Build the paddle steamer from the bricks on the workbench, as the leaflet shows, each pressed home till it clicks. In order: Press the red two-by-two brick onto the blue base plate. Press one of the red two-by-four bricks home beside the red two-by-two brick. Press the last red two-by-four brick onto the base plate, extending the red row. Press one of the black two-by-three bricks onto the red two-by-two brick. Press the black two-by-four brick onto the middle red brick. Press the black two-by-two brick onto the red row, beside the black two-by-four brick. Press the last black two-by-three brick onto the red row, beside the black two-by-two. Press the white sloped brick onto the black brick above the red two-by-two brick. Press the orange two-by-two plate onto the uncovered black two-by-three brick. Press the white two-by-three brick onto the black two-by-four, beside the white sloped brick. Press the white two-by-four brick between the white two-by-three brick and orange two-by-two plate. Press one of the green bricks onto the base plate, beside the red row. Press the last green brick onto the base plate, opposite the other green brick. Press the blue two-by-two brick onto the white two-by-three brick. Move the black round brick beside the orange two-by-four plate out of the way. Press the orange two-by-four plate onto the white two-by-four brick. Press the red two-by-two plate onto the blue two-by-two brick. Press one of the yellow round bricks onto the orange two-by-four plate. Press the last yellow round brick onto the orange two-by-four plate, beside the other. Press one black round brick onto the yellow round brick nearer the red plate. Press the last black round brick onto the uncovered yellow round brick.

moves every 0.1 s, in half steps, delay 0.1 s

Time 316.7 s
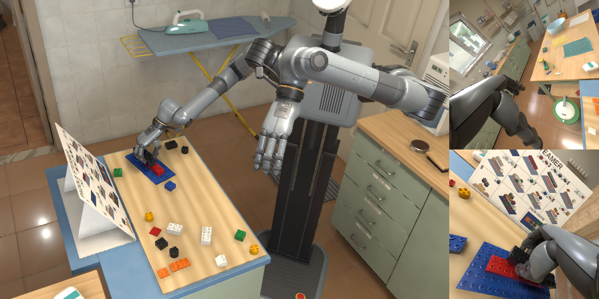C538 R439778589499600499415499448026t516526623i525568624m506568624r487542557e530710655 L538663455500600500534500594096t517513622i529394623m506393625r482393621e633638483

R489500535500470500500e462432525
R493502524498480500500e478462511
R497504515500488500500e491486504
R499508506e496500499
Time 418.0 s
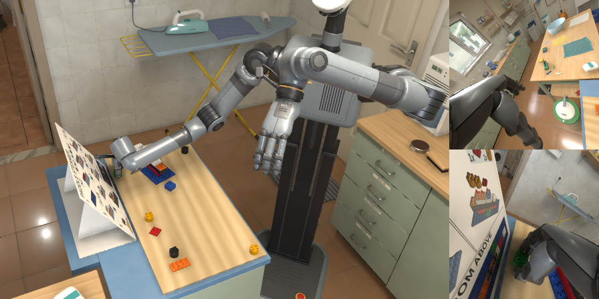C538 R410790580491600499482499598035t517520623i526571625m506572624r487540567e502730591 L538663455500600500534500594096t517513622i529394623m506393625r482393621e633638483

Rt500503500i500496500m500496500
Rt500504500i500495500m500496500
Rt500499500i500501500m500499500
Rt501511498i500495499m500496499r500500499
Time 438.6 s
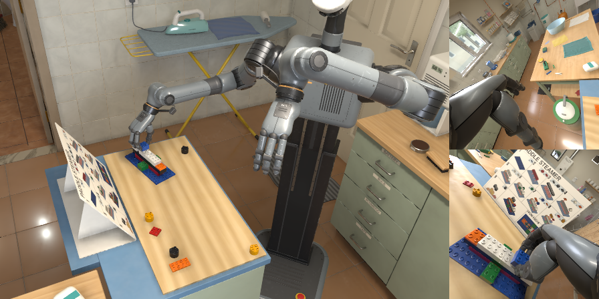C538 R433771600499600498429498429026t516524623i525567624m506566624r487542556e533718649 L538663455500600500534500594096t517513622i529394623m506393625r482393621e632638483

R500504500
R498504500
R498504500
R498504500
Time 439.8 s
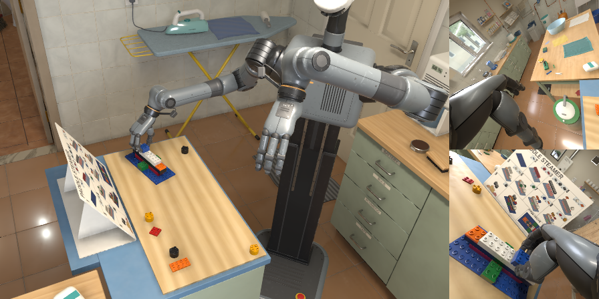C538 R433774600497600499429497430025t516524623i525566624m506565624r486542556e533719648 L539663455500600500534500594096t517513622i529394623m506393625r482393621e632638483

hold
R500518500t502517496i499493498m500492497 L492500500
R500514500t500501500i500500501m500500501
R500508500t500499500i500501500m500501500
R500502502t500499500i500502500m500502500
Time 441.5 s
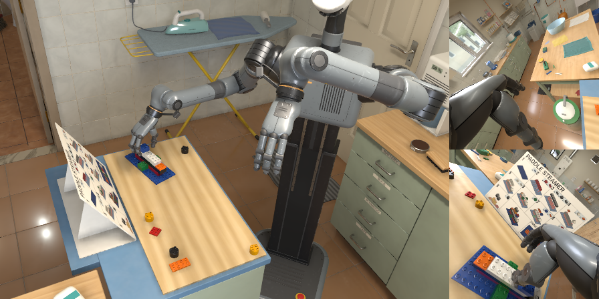C538 R438766585498600499427498432052t517512623i527581624m506581625r487540567e534721646 L538663455500600500534500594096t517513622i529394623m506393625r482393621e633638483

R533498400500506500500e499538451
R534498402e498538445
R533498400500504500500
R534500402500506498500
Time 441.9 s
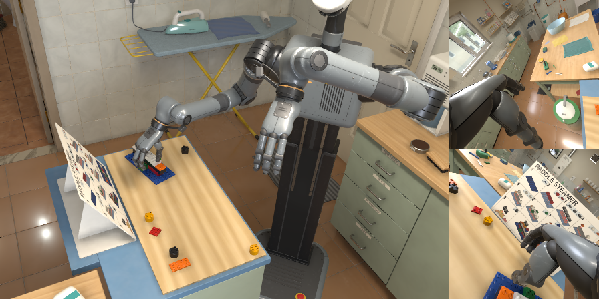C538 R445766564498600500425499434052t517512623i527581624m506581625r487540567e533729636 L538662455500600500534500594096t517513622i529394623m506393625r482393621e633638483

R534500402500506500500
R534500402500504500500
R534498402500504500500
R536498402500504500500
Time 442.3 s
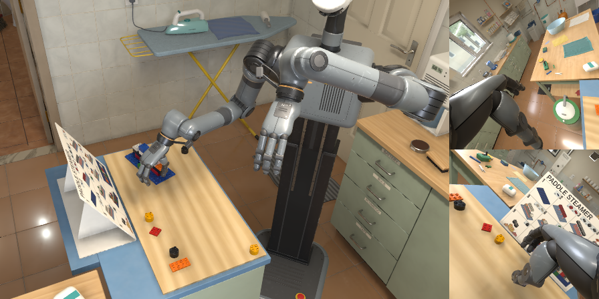C538 R452766542499600500422499437052t517512623i527581624m506581625r487540567e532735624 L538663455500600500534500594096t517513622i529394623m506393625r482393621e633638483

R536500402500504500500
R534500402500506500500
R533498400e474508440
R534498402500504500500e466502446
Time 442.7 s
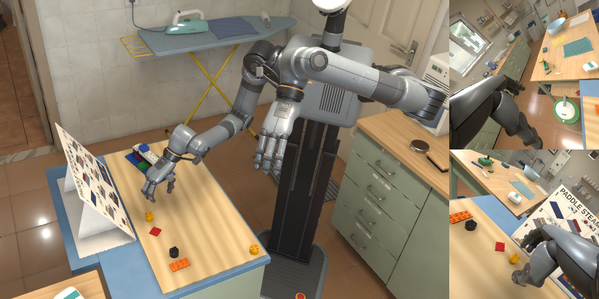C538 R460766521499600500419499441052t517512623i527581624m506581625r487540567e530740609 L538663455500600500534500594096t517513622i529394623m506393625r482393621e633638483

R534502404500506500500e476502438
R534504404
R534516404498504500500e483498434
R533530411498504500500e478494446
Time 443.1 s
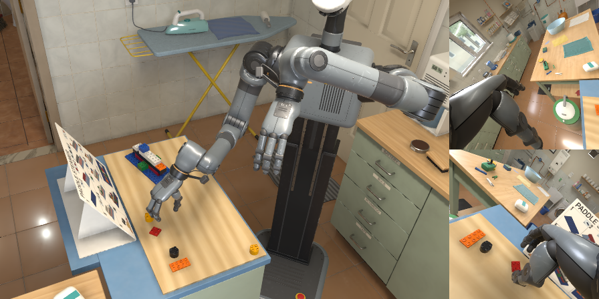C538 R466767503499600500418500443052t517512623i527581624m506581625r487540567e525740595 L538663456500600500534500594096t517513622i529394623m506393625r482393621e633638483

R526546425500504500500e487494452
R520554440
R516550460498502498500
R511540475
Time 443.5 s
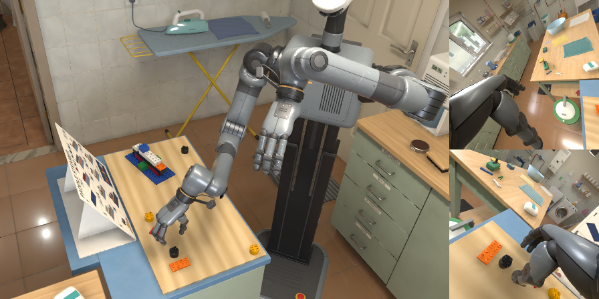C538 R472777484499600501416500446052t517512623i527581624m506581625r487540567e522739583 L538663455500600500534500594096t517513622i529394623m506393625r482393621e633638483

R506528489e497498495
R501516496e488496503
R500508500e491498504
R500504500500500500500
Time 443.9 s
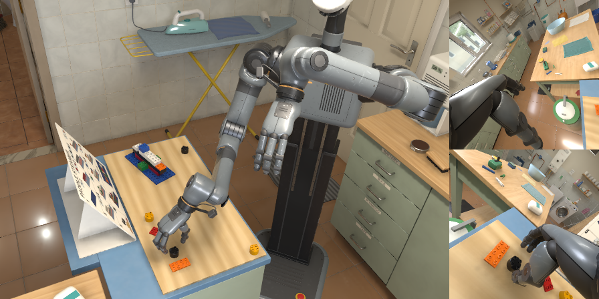C538 R473782482500600500416500446052t517512623i527581624m506581625r487540567e522738581 L538663455500600500534500594096t517513622i529394623m506393625r482393621e633638483

hold
R500498500
hold
hold
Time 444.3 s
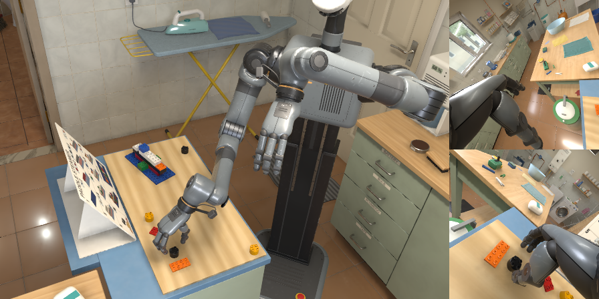C538 R473782482500600500416500446052t517512623i527581624m506581625r487540567e521738581 L538663455500600500534500594096t517513622i529394623m506393625r482393621e633638483

hold
R500510502t500505500i500495500m500495500
R502520502
R502530502t500505500m500495500
R502534502500498500500t500504500i500496500m500495500
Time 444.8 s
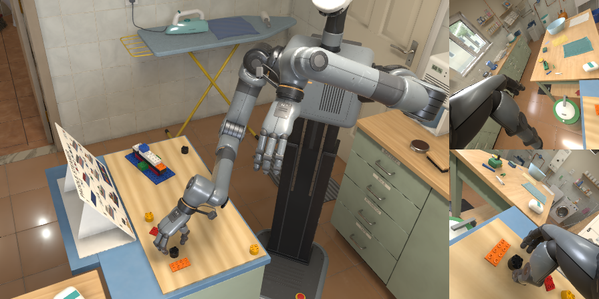C538 R473785482500600500416500446046t517515623i526577624m506577625r487540567e522739582 L538663455500600500534500594096t517513622i529394623m506393625r482393621e633638483

R502528502t500504500i500496500m500495500
R500516500i500496500m500495500
R500506500t500503500i500496500m500495500
R500502500t500504500i500496500m500495500
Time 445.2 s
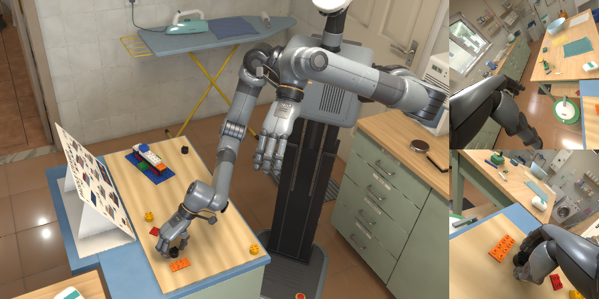C538 R473790482500600500416500445036t517520623i526573624m506571624r487540567e522739582 L538663455500600500534500594096t517513622i529394623m506393625r482393621e633638483

Ri500496500m500495500
Rt500504500i500496500m500495500
Rt500504500i500496500m500495500
Rt500499500i500496500m500500499
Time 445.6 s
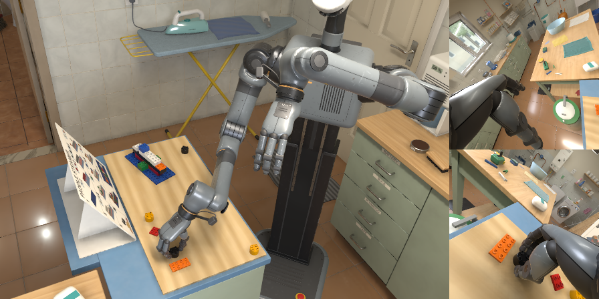C538 R473791482500600500416500445028t517523623i525568624m506566625r487540567e522739582 L538663455500600500534500594096t517513622i529394623m506393625r482393621e633638483

Rt500505499i500498500m500497499
Rt501518495i499493498m500492496r500500498
Rt503529491i499489496m500487495r500500497
Rt502523494i499491497m500490496
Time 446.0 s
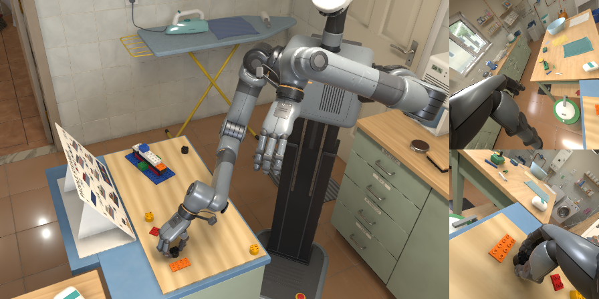C538 R473791482500600500416500445024t517525623i525566625m506564624r487540566e522739582 L538663455500600500534500594096t517513622i529394623m506393625r482393621e633638483

Ri499490497m500489496r500500497
Ri499489497r500500497
Rm500488496
Rr500500497
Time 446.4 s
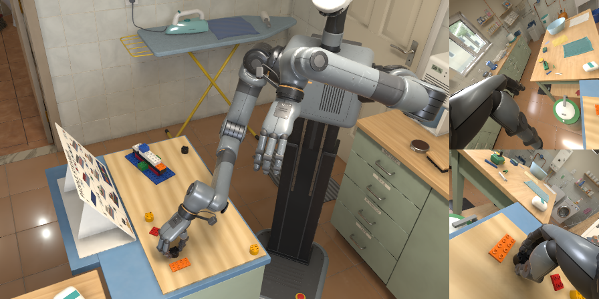C538 R473791482500600500416500445024t517526623i525567624m506564624r487540562e522739582 L538663455500600500534500594096t517513622i529394623m506393625r482393621e633638483

R500498500
R500492500
R500484502r500501498
R507476511
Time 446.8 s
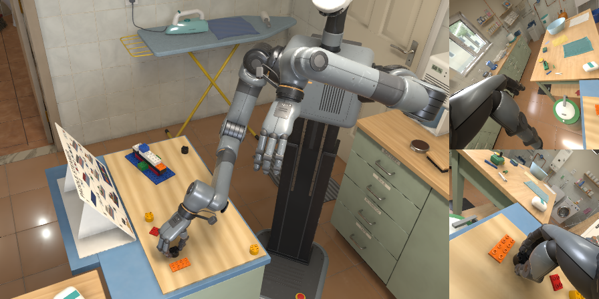C538 R473790482500600500416500445024t517525623i525566624m506564625r487540559e522739582 L538663455500600500534500594096t517513622i529394623m506393625r482393621e633638483

R513472522
R518482535498500498500r500501498
R521494538t502523493i499489497m500488495
R517506531t503526491i499487496m500486494r500501499
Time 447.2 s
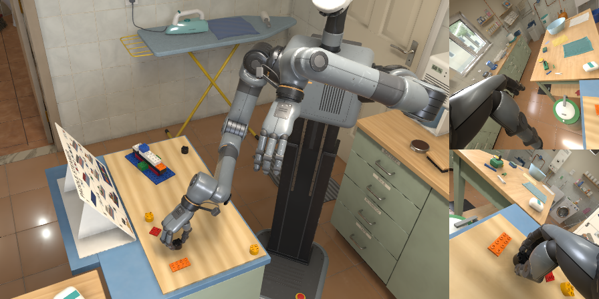C538 R476785488500600499416499445024t517525623i525566624m506564625r487542557e524740587 L538663455500600500534500594096t517513622i529394623m506393625r482393621e633638483

R510512516r500501500
R503516505
R500514500
R500508500
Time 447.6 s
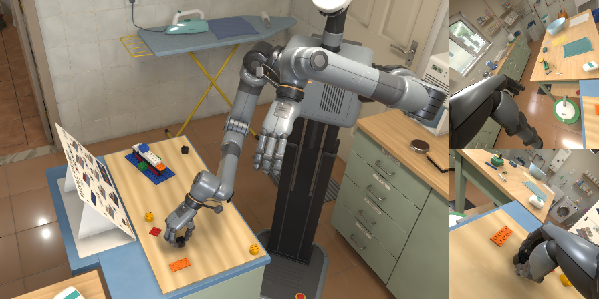C538 R478788491500600499416500445023t517526623i525567624m506564625r486543557e526741591 L538663455500600500534500594096t517513622i529394623m506393625r482393621e633638483

hold
hold
hold
R500502500
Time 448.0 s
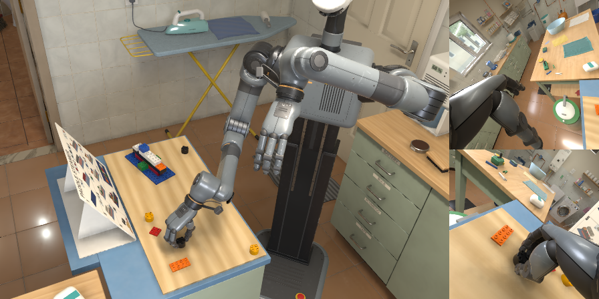C538 R478788491500600499416500445023t517526623i525567624m506564625r486543557e526741591 L538663455500600500534500594096t517513622i529394623m506393625r482393621e633638483

R500506500
R500508500
R500506500
R500506500
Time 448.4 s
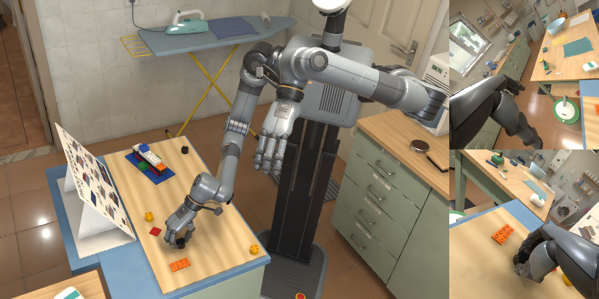C538 R478790491500600499416500445023t517526623i525567624m506564625r486543557e526741591 L538663455500600500534500594096t517513622i529394623m506393625r482393621e633638483

R500506500
R500506500
R500506500
R500500500
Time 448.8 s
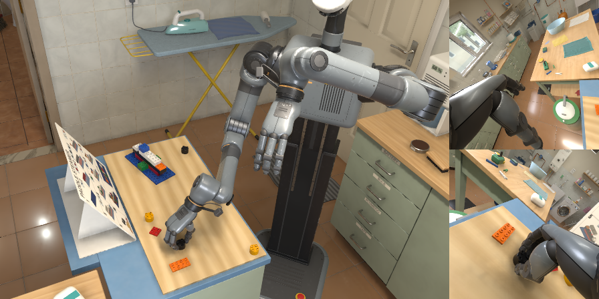C538 R478791491500600499416500445023t517526623i525566624m506564624r486543557e526741591 L538663455500600500534500594096t517513622i529394623m506393625r482393621e633638483

Rt503527491i499486496
hold
hold
hold
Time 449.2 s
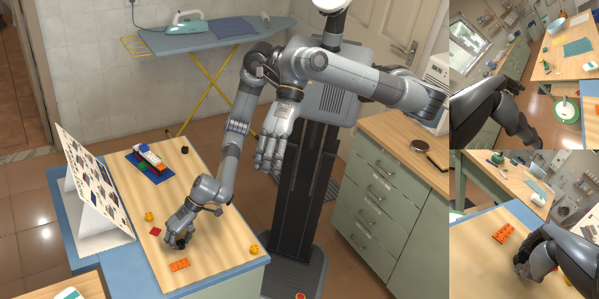C538 R478791491500600499416500445023t517526623i525566624m506564624r486543557e526741591 L538663455500600500534500594096t517513622i529394623m506393625r482393621e633638483

hold
Rt502525492i499487496m500487495
Rt501511498i500494499m500494498
Rt500499500i500501500m500501500
hold
Rt500499500i500502500m500502500
Rt500499500i500502500m500502500
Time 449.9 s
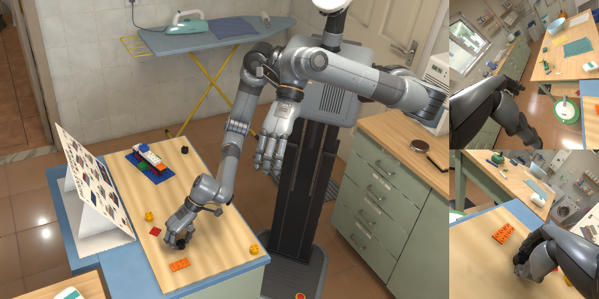C538 R478791491500600499416500445027t517523623i525568625m506565625r486543557e526741591 L538663455500600500534500594096t517513622i529394623m506393625r482393621e633638483

Rt500497500i500504500m500504500
Rt500491500i501509500m500512500r500498504
Rt500489500i501511500m500514500r500499505
R500498500t500492500r500499505
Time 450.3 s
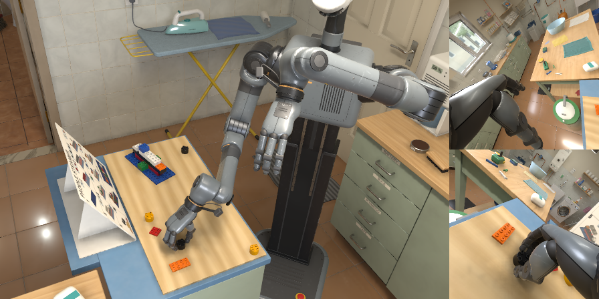C538 R478791491500600499416500445035t517520623i526572625m506570625r487542557e526741591 L538663455500600500534500594096t517513622i529394623m506393625r482393621e633638483

Rr500499506
hold
Rr500499504
hold
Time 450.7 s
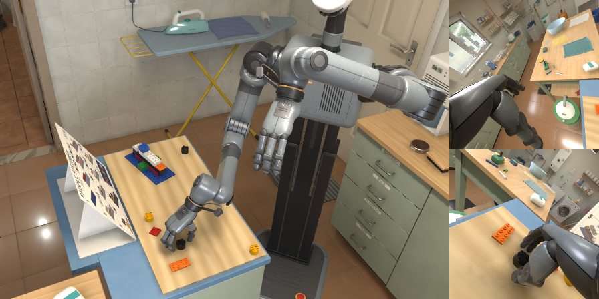C538 R478791491500600499416500445052t517512623i527581625m506581625r487540565e526741591 L538663455500600500534500594096t517513622i529394623m506393625r482393621e633638483

hold
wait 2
R500492500
R500484500
R500474502
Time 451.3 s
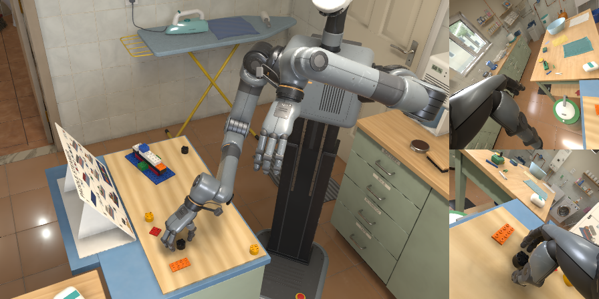C538 R478789491500600499416500445053t517512623i527581625m506581625r487540567e526741591 L538663455500600500534500594096t517513622i529394623m506393625r482393621e633638483

R500464502
R500466500
R502472500
R502484500
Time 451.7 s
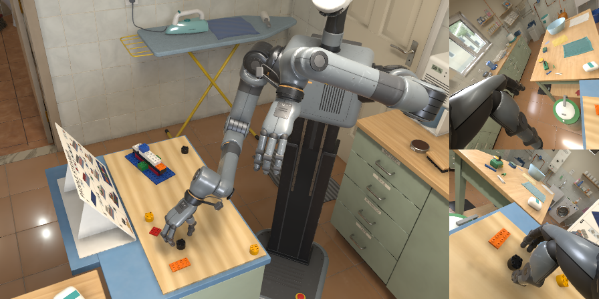C538 R478783491500600499416499445053t517512623i527581625m506581625r487540567e526741591 L538663455500600500534500594096t517513622i529394623m506393625r482393621e633638483

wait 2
R500500500i500501500
Rt500497501i501505501m500493497
Rt500488501i501514501m500475485
Rt500480499i502519500m500465466
